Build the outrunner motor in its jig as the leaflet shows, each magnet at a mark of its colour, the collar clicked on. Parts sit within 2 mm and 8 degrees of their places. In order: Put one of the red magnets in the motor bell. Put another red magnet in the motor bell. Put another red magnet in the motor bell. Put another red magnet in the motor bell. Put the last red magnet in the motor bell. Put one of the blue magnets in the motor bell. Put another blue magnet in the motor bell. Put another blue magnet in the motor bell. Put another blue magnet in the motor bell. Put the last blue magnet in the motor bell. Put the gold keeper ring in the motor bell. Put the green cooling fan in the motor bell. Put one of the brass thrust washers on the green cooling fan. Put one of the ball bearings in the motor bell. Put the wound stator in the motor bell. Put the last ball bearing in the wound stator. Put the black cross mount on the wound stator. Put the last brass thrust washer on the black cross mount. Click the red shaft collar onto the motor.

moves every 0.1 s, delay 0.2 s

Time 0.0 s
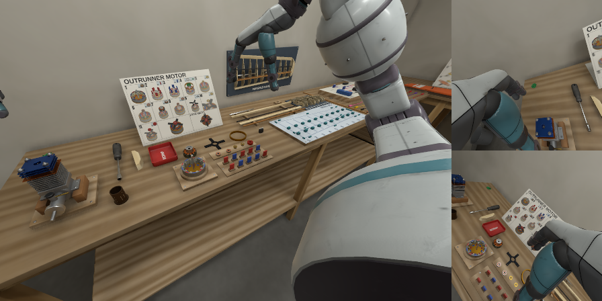C537 R520530375500600500420500560119t521486652i530630654m506630655e622556352 L387527327500600500580500440119t522514652i530370654m506370654e373510206 E447537

hold
B500499499
B499497498
B498493496
B496489494
B495486491
B494483489
B494480488
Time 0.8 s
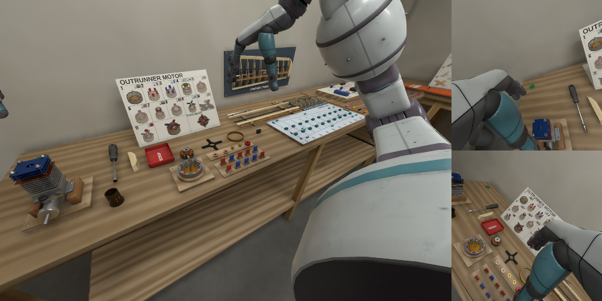C537 R520529375501600500420500560119t521486652i530630654m506630655e622555353 L387527327500600501580500440119t522514652i530370654m506370654e374510207 E447537

B493477486
B491474484
B490471483
B490469481
B489467480
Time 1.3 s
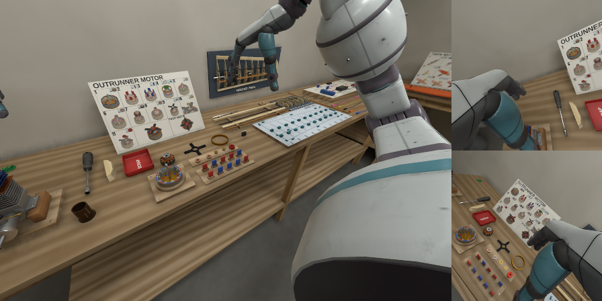C537 R520530375501600500420500560119t521486652i530630654m506630655e622555352 L387528327500600501580500440119t522514652i530370654m506370654e374510206 E447537

B488466479
B488464478
B488463477
B487462477
B487462476
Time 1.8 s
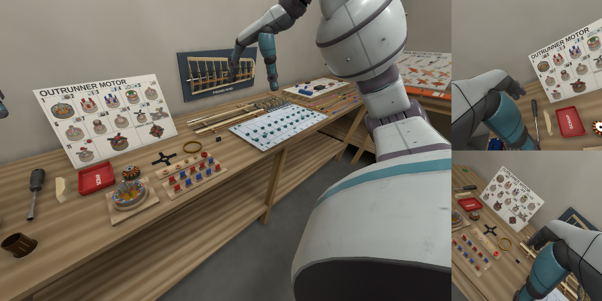C537 R520530375500600500420500560119t521486652i530630654m506630655e622556352 L387527327500600500580500440119t522514652i530370654m506370654e374510207 E447537

B487461476
B487461476
B487462477
B487463477
B487463478
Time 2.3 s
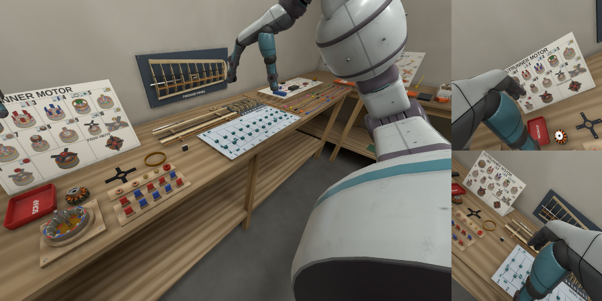C537 R520530375500600500420500560119t521486652i530630654m506630655e622556352 L387527327500600500580500440119t522514652i530370654m506370654e374510206 E447537

B488465478
B489467479
B489468480
B490470482
B491473484
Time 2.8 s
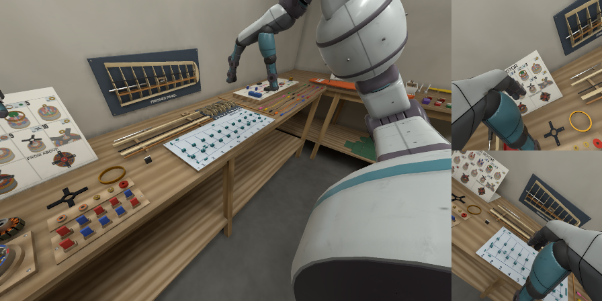C537 R520530375500600500420500560119t521486652i530630654m506630655e621556352 L387527327500600500580500440119t522514652i530370654m506370654e373510206 E447537

B492476485
B493478487
B494481489
B495485491
B496488492
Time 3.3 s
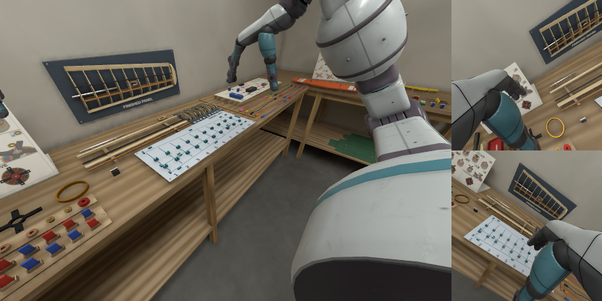C537 R520530375500600500420500560119t521486652i530630654m506630655e622556352 L387527327500600500580500440119t522514652i530370654m506370654e373510206 E447537

B497491494
B498495497
hold
hold
hold
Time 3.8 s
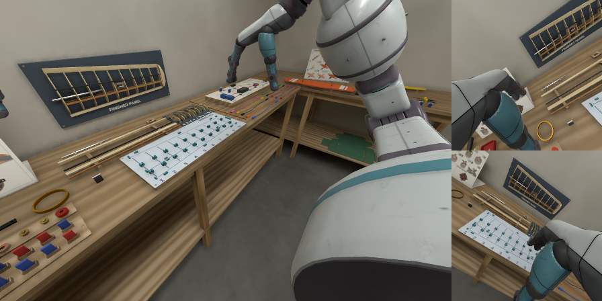C537 R520530375500600500420500560119t521486652i530630654m506630655e621556352 L387527327500600500580500440119t522514652i530370654m506370654e373510206 E447537

hold
hold
hold
hold
hold
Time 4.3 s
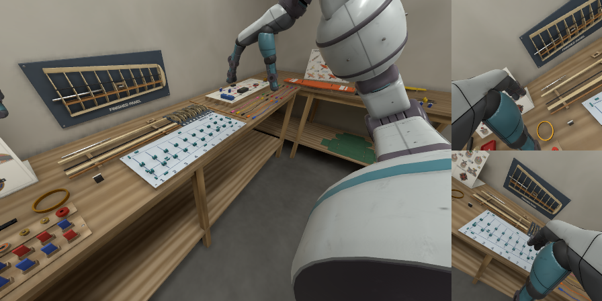C537 R520530375500600500420500560119t521486652i530630654m506630655e622556352 L387527327500600500580500440119t522514652i530370654m506370654e373510206 E447537

E502500
E516499
E541498
E573496
E604494
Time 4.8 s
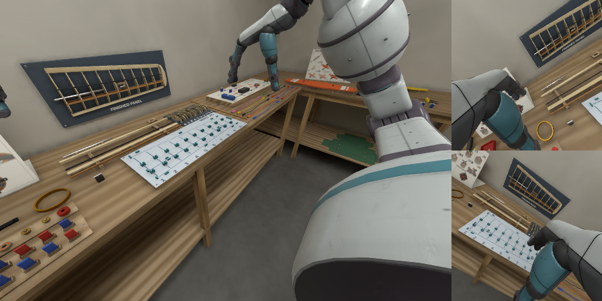C537 R522530374500600500421500561119t521486652i530630654m506630655e624556350 L389527329500600500579500439119t522514652i530370654m506370654e373510208 E448537

E629493
E647492
E656491
E654491
E643492
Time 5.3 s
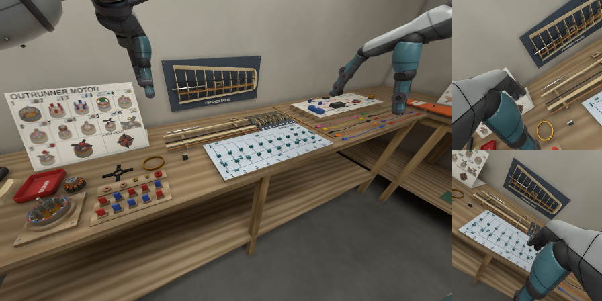C535 R596530342500600500465500594119t521486652i530630654m506630655e670556268 L458528373500600500535500406119t522514652i530370654m506370654e382510278 E480535

E623493
E596495
E562497
hold
hold
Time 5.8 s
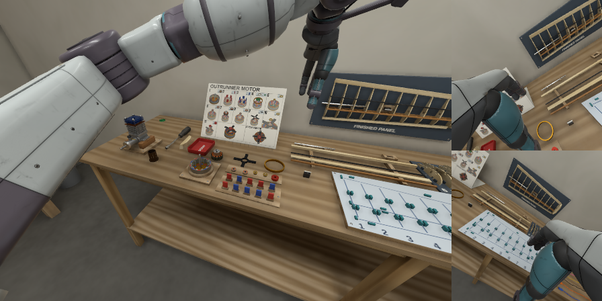C533 R648531248500600500537500593119t521486652i530630654m506630655e653557144 L567529363500600500463500407119t522514652i530370654m506370654e447511345 E522533

hold
hold
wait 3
Li499500500m500502500
Li497500500m500524498
Li494500500m500553482
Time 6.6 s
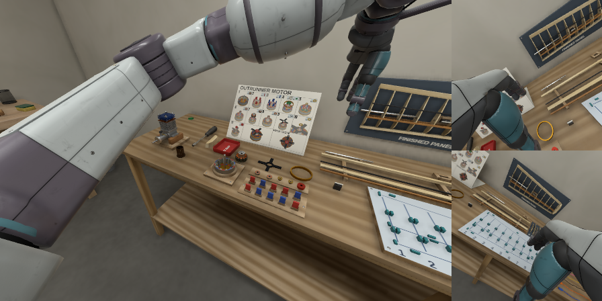C533 R649531231500600500547500588119t521486652i530630654m506630655e643557127 L582529355500600500453500412119t522514652i530370654m506370654e461511350 E529532

Li493500499m502567454
Lm503550448
Lm502523462
Lm501506484
Lm500502492
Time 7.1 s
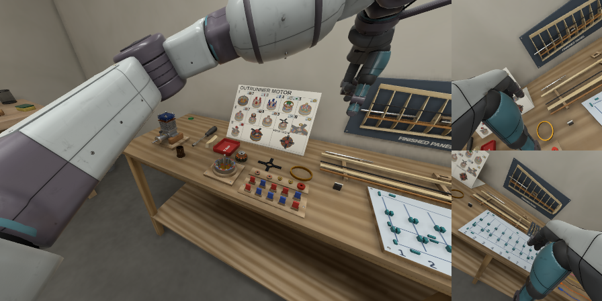C533 R649531231500600500547500588119t521486652i530630654m506630655e643557127 L582529355500600500453500412085t522514652i522374654m508443607e461511350 E529532

Li499501500m500500494
R498502506500500501500 L497502500t500497501i499504500
R494504514501499502500 L493504500499500499500t500493501i500507500m500500498
R490508525501499503500 L487507500499499497500t500490501i500507499
R486510536502498504500 L482511501498499496500t500489501i500507499
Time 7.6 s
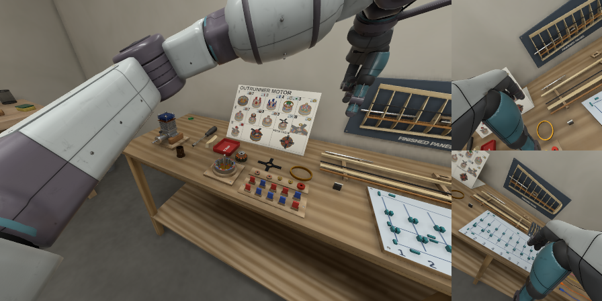C533 R649532233499600500547501588119t521486652i530630654m506630655e643557128 L581530355501600500453500412079t522513652i521380656m508445593e460512351 E529532

R483512542503498506500 L478514501497499495500t500490500i500507499
R483513543503498507500 L474515501497498494500t500489500i500508500
R484514543503497508500 L472516500496498493500t500489500i500510500
R483513543504497508500 L472517499496498492500t500489500i500511500e459520502
R484513543505497509500 L472517500496498491500t500489500i500511500e456520500
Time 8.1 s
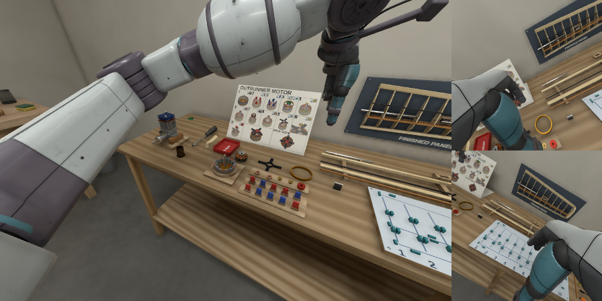C533 R641538253489599503544502590119t521486652i530630654m506630655e646546131 L570536355510599496455501410056t522495653i522392655m508446593e447519353 E529532

R484513543505497509500 L472516500495498491500t499490500i500511500
R484514543504497509500 L472518500495498491500t500490500i501511500
R484513544504497510500 L472516501495498491500t500491500i501512500
R484514543505497510500 L472517501495498491500t500491500i501512500
R484514543505497510500 L472517500495498491500t500490500i501512500
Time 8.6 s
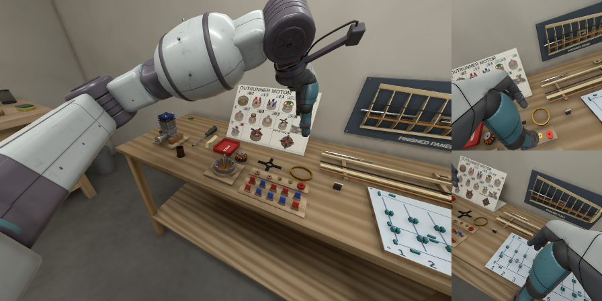C533 R631545277473596507538504593119t521486652i530630654m506630655e649530139 L556545355527596490459502409032t521480653i522409655m508446593e424531353 E529532

R484514543505497510500e506479528 L472517500495498491500t500490500i501510500e454518486
R484514544505497510500 L472517500495497490500t500489500i501505500e454517483
R484514544505498509500 L472517500495497490500t500489500i500504500e453515480
R484513544504498509500 L472518500495498491500t500498499i500503499m500500499e454514478
R484513543504497509500 L471517500496498492500t500496498i501508498m500500497
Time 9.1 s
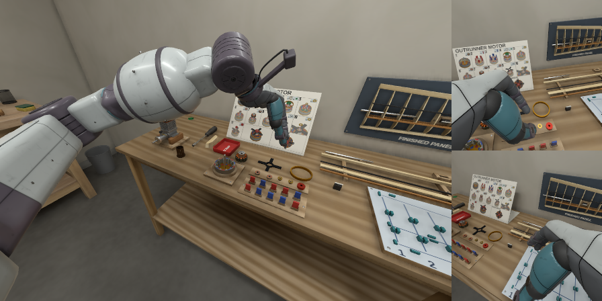C533 R622552301456589512531503595119t521486652i530630654m506630655e652516154 L541554354544588483464501407010t522465654i524423655m508446593e399542346 E529532

R484514543504497509500 L472518500496498492500t500498500i500501500m501500500
R484514544504498508500 L474518500496499492500t500499500m500500501
R484514544504499507500 L476519500496499493500t500497500i500501500m500500499
R485513542503499507500 L479520500497499494500t500500501i500498500m500500501
R487512538503499506500 L482521500498499495500t499500500i500499500
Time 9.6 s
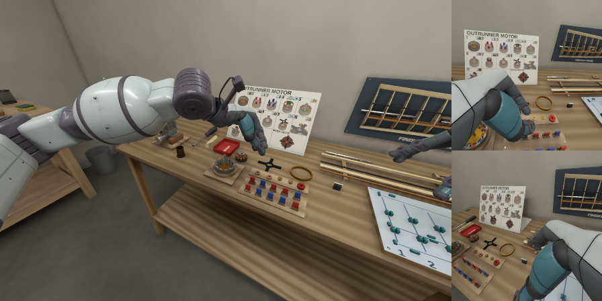C533 R612560325442580514526502597119t521486652i530630654m506630655e654509176 L527564354558579479467499406004t522461653i524427655m509446592e376549333 E529532

R489510530503499504500 L486522500498499497500t500497499i500502499m499500500
R492506522502499503500 L489522499t500499500i500499501m500500501
R496502513 L492521499
L494521500m500500501
R500500500 L496521500
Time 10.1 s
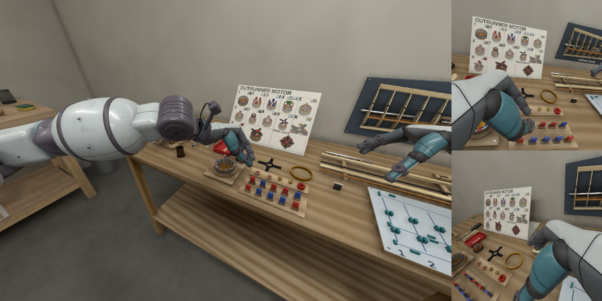C533 R606564342435575515523501597119t521486652i530630654m506630655e654510195 L519575354563575477468498405002t521459653i524427655m508446593e364551323 E529532

L498520499
L499520500
L500520500
L500519500
L500517500e500501500
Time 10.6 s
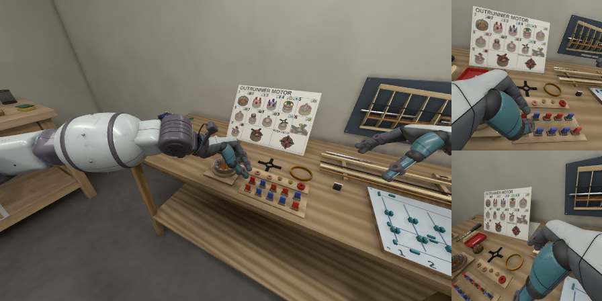C533 R606565342435574515523500597119t521486652i530630654m506630655e654511196 L518586354563575477468498405003t521459653i524425655m508446593e361554320 E529532

L500515500
L500511500
L500507500
hold
hold
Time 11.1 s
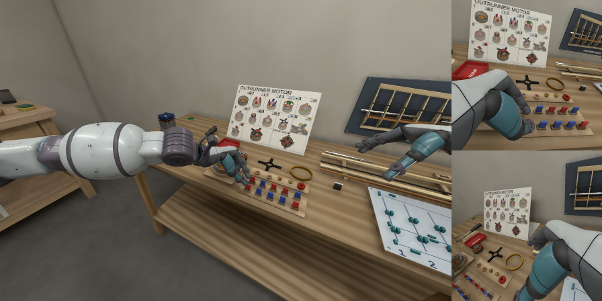C533 R606564342435574515523500597119t521486652i530630654m506630655e654510196 L518594354563575477468498405003t521459653i524425655m508446593e361555320 E529532

L500501500
L501507501
L501514502
L501517501
L500514500
L500508500
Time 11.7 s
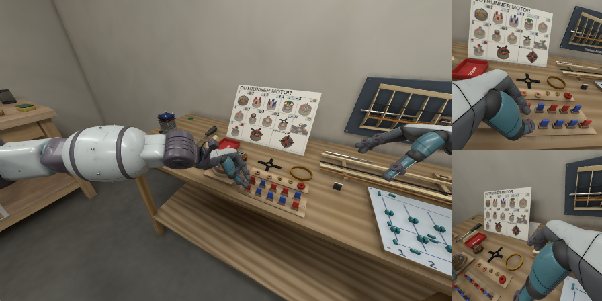C533 R606564342435574515523500597119t521486652i530630654m506630655e654510196 L518597355563575477468498405003t521459653i524425655m508446593e362556320 E529532

hold
hold
hold
L501499500t500496500i500505500
Lt500494500i500506500
Li501507500
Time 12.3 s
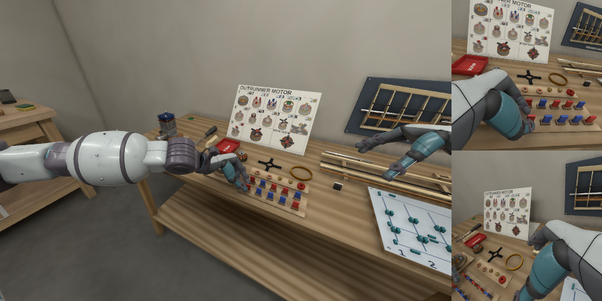C533 R606564342435574515523500597119t521486652i530630654m506630655e654510196 L518601355563575477468498405003t521459653i524425655m508446593e362557320 E529532

Lt500495500i501507500
Lt500495500
Lt500496499i501506498m500500499
Lt501491496i502509496m500500496
L501499500t502486494i502512495
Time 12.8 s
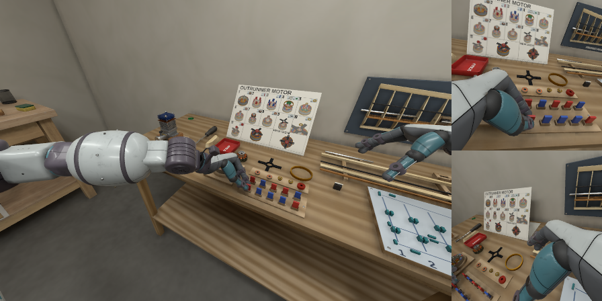C533 R606564342435574515523500597119t521486652i530630654m506630655e654510196 L518601355563575477468498405000t521454654i525433656m508446593e362557320 E529532

L501491500t502484494i501509496m500500496
L500482500t502484495i501508496m501500496
L500472500500502500500t502485496i501507497m501500496
L499465502500504500500i501507497m500500496
L497460510500506500500i501507497m500500496
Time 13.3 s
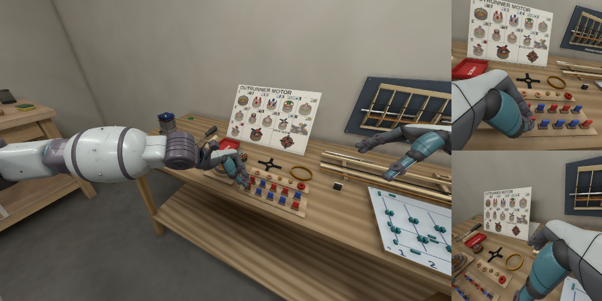C533 R606564342435574515523500597119t521486652i530630654m506630655e654510196 L518596355563575477468498405000t521456653i525437655m509446587e362556320 E529532

L493460520500508500500e500486501
L488471533500509500500i501507497m500500496e500488501
L484484542500509500500e500494501
L482494546500509499500e503499503
L482500547500509499500i501507497m500499498
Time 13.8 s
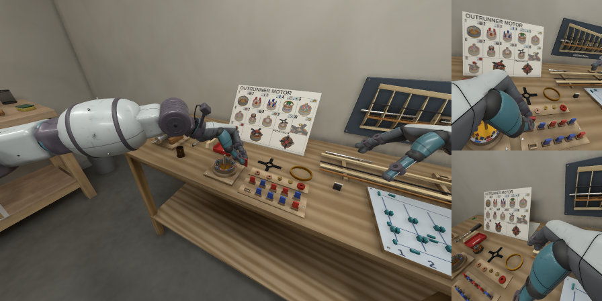C533 R606564342435574515523500597119t521486652i530630654m506630655e654511196 L515578365558575469455498411000t521456654i525437655m509446581e362550321 E529532

L482505545500508500500
L484510539500506500500
R500500500 L489518527t503484495m500499499
L494525514
L498524505
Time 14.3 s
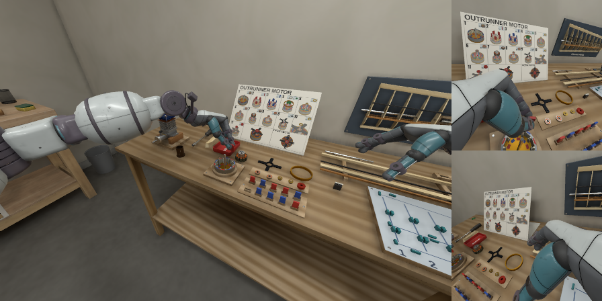C533 R606564342435574515523500597119t521486652i530630654m506630655e654510196 L505579387554574460443498418000t521456654i525437655m509445579e365552324 E529532

L500518500
L500510499
hold
hold
hold
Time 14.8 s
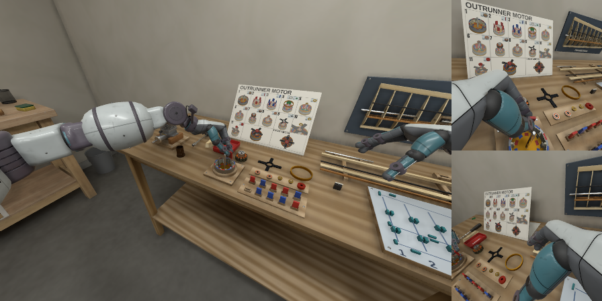C533 R606564342435574515523500597119t521486652i530630654m506630655e654510196 L504589390554574461443498418000t521456654i525437655m509444578e366555324 E529532

L502502501496501504500
L503504503492502507500
L502506503494501505500
L501507501
L499505499
L500503499t504484495i501506497
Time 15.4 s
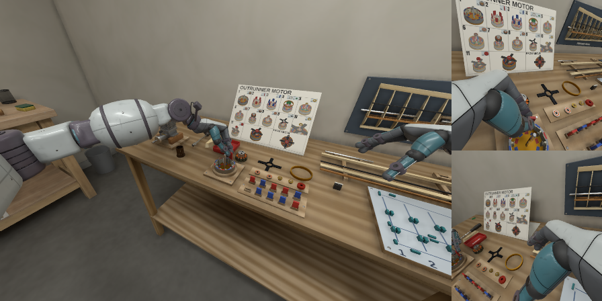C533 R606564342435574515523500597119t521486652i530630654m506630655e654510196 L505590390549574454442488419000t521456654i525437655m509444578e369556327 E529532

L501503501
L502504502
L501504501
L500504500
L499504499e500497500
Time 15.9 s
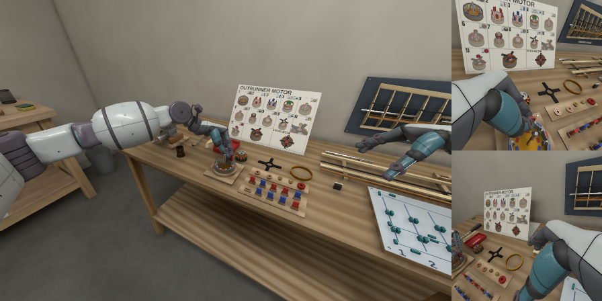C533 R606564342435574515523500597119t521486652i530630654m506630655e654510196 L505592390549574454443488419000t522456654i525437655m509444578e370557327 E529532

L499505499
L500505500500500500500
L500507500
hold
hold
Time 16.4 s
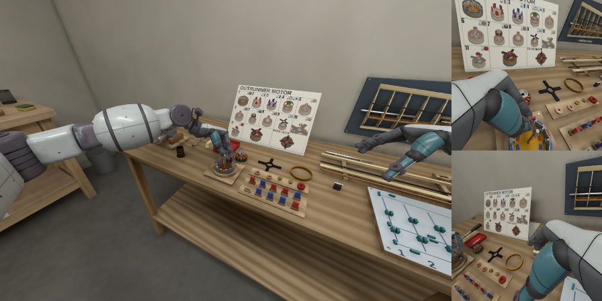C533 R606564342435574515523500597119t521486652i530630654m506630655e654511196 L505595390549574454442488419000t522456654i525437655m509444578e370557327 E529532

hold
Lt502492498i501503499
Lt500501500i500499500
hold
hold
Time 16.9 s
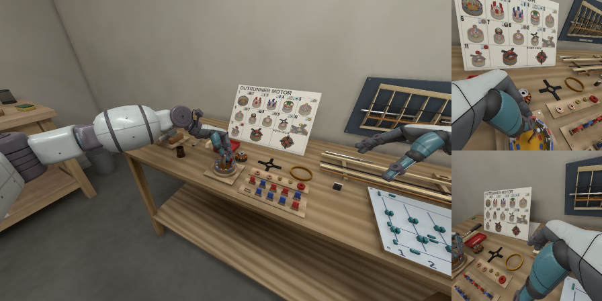C533 R606564342435574515523500597119t521486652i530630654m506630655e654511196 L505596390549574454442488419000t522456654i525436655m509444578e370557327 E529532

Lt500499500i499497501
Lt500500499
Lt501503499i499492501m500500501
Lt501504499i499489500m500501506
Lt500502500i498487500m500500507
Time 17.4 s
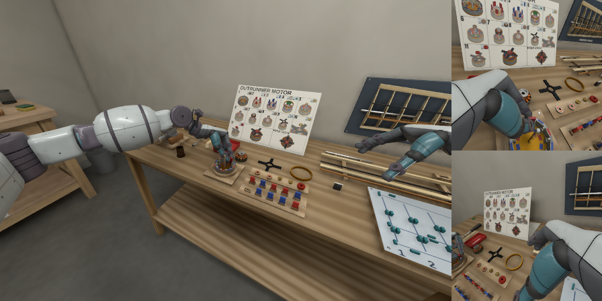C533 R606564342435574515523500597119t521486652i530630654m506630655e654511196 L505596390549574454442488419000t521459654i525435655m509444578e370557327 E529532

Lt500499500i499493499m500500507
L499497501t500497500i500499499m500500505
L499490502t500497500i501504500
L499479504t499497500m500500503
L499466505t500497500i500502500m500500503
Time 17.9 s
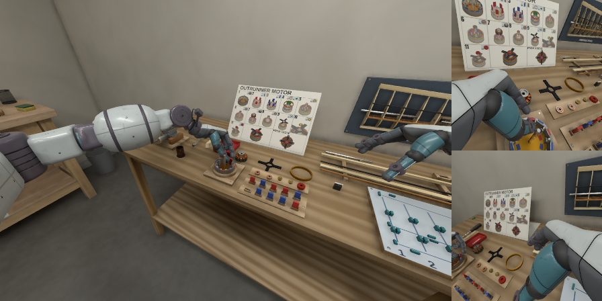C533 R606564342435574515523500597119t521486652i530630654m506630655e654511196 L505595391549574454442488419005t522460653i524425655m509445587e370557327 E529532

L505462496500498500500t500497500m500501505
L515467480501495499500
L523479466503491498500e491489494
L527491458505486498500
L528501455505484497500
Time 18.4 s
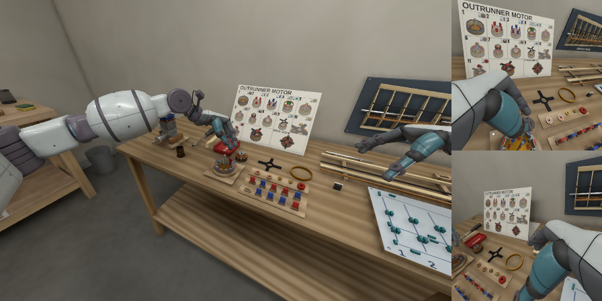C533 R606565342435574515523500597119t521486652i530630654m506630655e654511196 L509579386552575458447490416000t522456653i524428655m509446593e370553327 E529532

L528509455504486497500
L523520465503490497500
L515533480
L506540491e502511500
L502538497e500509499
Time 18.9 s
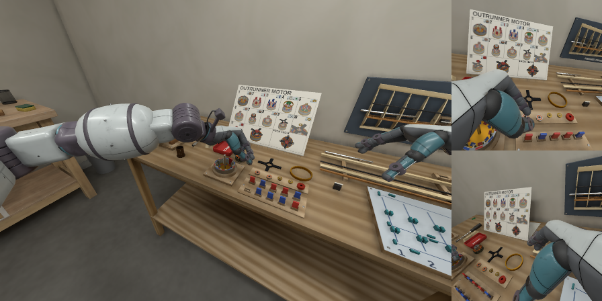C533 R606564342435574515523500597119t521486652i530630654m506630655e654511196 L523584366563575477468499405000t522456653i524428655m509446593e367553326 E529532

L500530499e501508499
L500523500
L500513500
L499506500
hold
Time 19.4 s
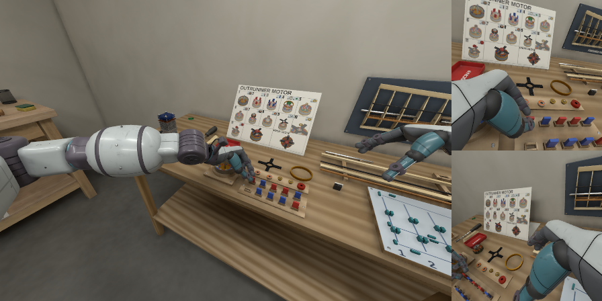C533 R606564342435574515523500597119t521486652i530630654m506630655e654511196 L524601365563574477468498405000t522456653i524428655m509446593e368559325 E529532

hold
hold
Lt500496500i501503500
L501500501t500495500i501505500
Lt500495500
Lt500499500i500503500
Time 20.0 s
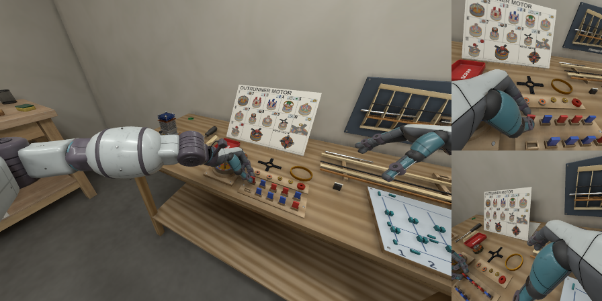C533 R606564342435574515523500597119t521486652i530630654m506630655e654511196 L524601365563574477468498405000t522454653i525429655m509446593e368559325 E529532

Lt500495498i500505498m500500499
Lt500490496i501509496m500501496
Lt501486495i502512495
Lm500500496
L500495500m500500496
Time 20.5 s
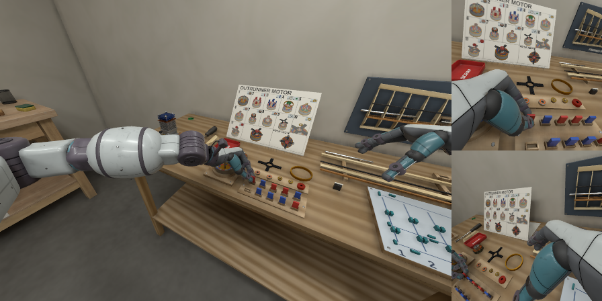C533 R606564342435574515523500597119t521486652i530630654m506630655e654511196 L524601365563574477468498405000t521452653i525432655m509446591e368559325 E529532

L500486500m500500496
L500477501500503500500m500500496
L500470502500509500500
L499467504500514500500m500500496
L496467506500516500500
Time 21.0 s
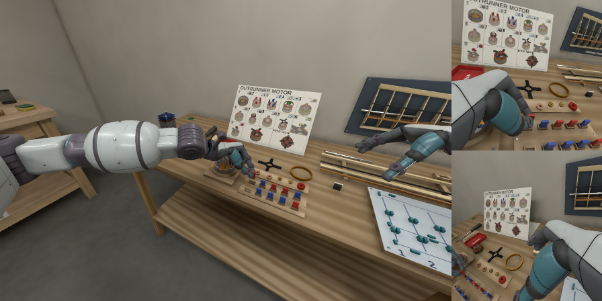C533 R606564342435574515523500597119t521486652i530630654m506630655e654511196 L524594365562574475464498407000t521452653i525432655m509446585e368557326 E529532

L491470508499517500500m500500496
L485476511499518500500
L481484514500518500500
L479490516500518500500t502488496m500498498e502499502
L477496516499518500500e505500504
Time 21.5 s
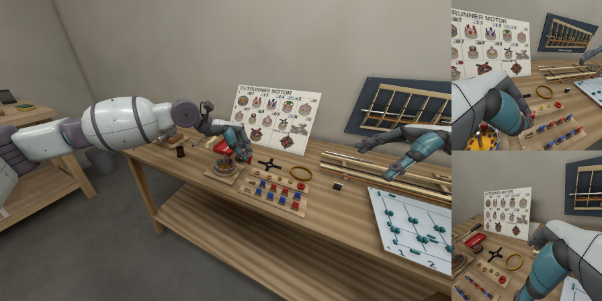C533 R606564342435574515523500597119t521486652i530630654m506630655e654511196 L518579368551575457438498422000t521452653i525432655m509446580e368553327 E529532

L477498516499518500500
L476500516500518500500
L474501517500518500500
L472503518499518500500
L470507519499517501500
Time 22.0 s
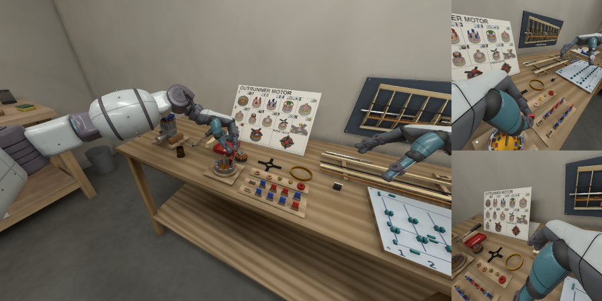C533 R606565342435574515523500597119t521486652i530630654m506630655e654511196 L505577376535575443415499447000t521452653i525432655m509444578e371554329 E529532

L474514517500513501500
L482524511500507501500e505505503
L490527505e501505500
L496522501e499503499
L499514500
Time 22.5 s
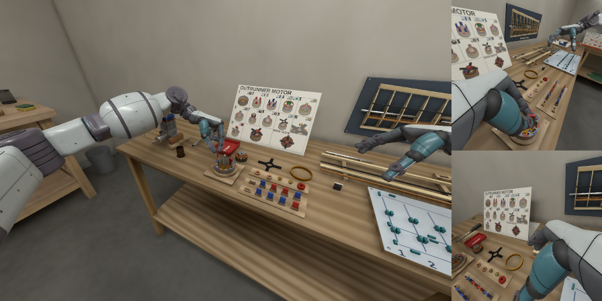C533 R606565342435574515523500597119t521486652i530630654m506630655e654510196 L492584383521574436406499467000t521452653i525432655m509444578e376557332 E529532

L500506500
hold
hold
L500500499500498500500
L499500498500497500500
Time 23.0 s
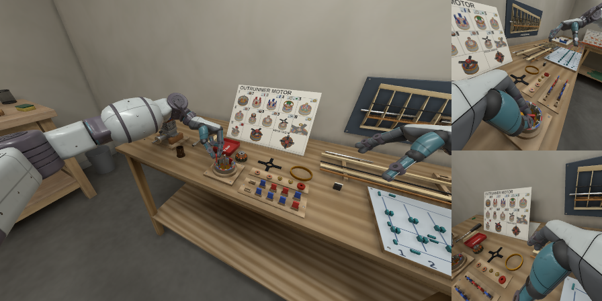C533 R606564342435574515523500597119t521486652i530630654m506630655e654511196 L491589384521574436406498467000t521452653i525432655m509444578e376558332 E529532

L499502498500498500500
L499505499
L500507500
L500507500
L500506500
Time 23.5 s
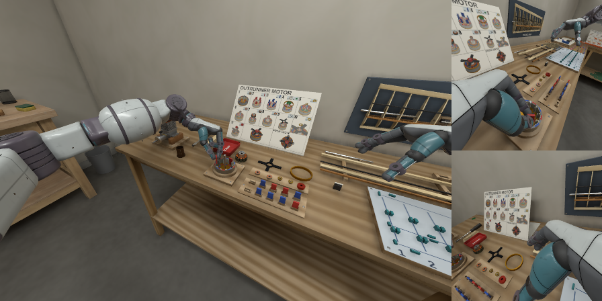C533 R606564342435574515523500597119t521486652i530630654m506630655e654511196 L491590383523574437407498464000t521452653i525432655m509444578e374558331 E529532

L500504500
L499503500
L498502500
L498503500
L499504500
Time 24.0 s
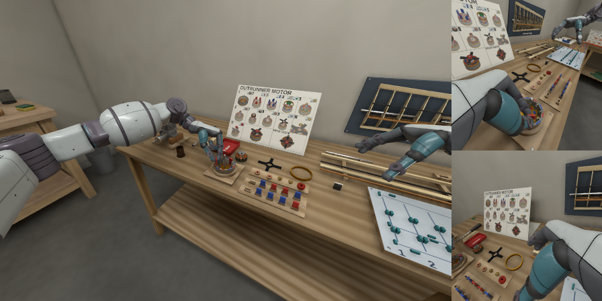C533 R606564342435574515523500597119t521486652i530630654m506630655e654511196 L491593383523574437407498464000t521452653i525432655m509444578e374559330 E529532

L500505500
L501505500t503488496
L501506500
L501506500
hold
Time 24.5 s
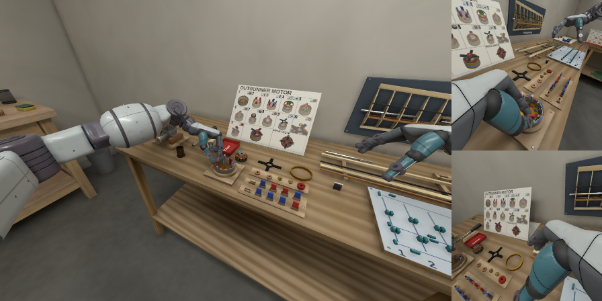C533 R606564342435574515523500597119t521486652i530630654m506630655e654511196 L491595383523574437407498464000t521452653i525432654m509444578e374560330 E529532

L500501500
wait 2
Lt502491497i501508497
Lt501497499i501503499
Lt500501500i500499500
hold
